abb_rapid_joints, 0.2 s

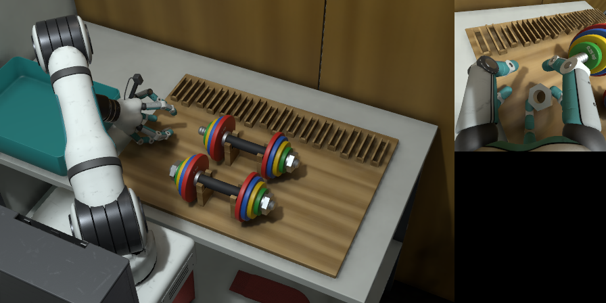R joints -45 57 96 -79 55 -82, 605 254 74, 65 -49 -58, -76 -37 -53, 77, tips 0 -45 147, 43 -14 147, 28 37 147, -30 38 147, -43 -14 147. Torso joints 737. Base. Camera -482 -537 1354, 60 33 -73, 45 -89 -3
MoveAbsJ [-44.5,56.8,96.2,-78.8,55.2,-81.9], vmax, fine, tool0;
g_MoveTo 77.4;
Set_thumb [0.0,-45.5,146.5];
Set_index [43.5,-13.8,146.7];
Set_middle [28.4,37.2,146.7];
Set_ring [-29.6,37.5,146.9];
Set_little [-43.0,-13.8,146.8];
Set_torso [737.0];
Set_base [0.0,0.0,0.0];

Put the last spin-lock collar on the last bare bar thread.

MoveAbsJ [-43.1,56.5,95.4,-75.5,54.7,-102.4], vmax, fine, tool0;
g_MoveTo 61.6;
Set_thumb [0.0,-46.1,146.8];
Set_index [43.9,-13.9,146.8];
Set_middle [18.4,33.2,144.7];
Set_ring [-17.6,32.5,144.9];
Set_little [-43.4,-13.9,146.9];
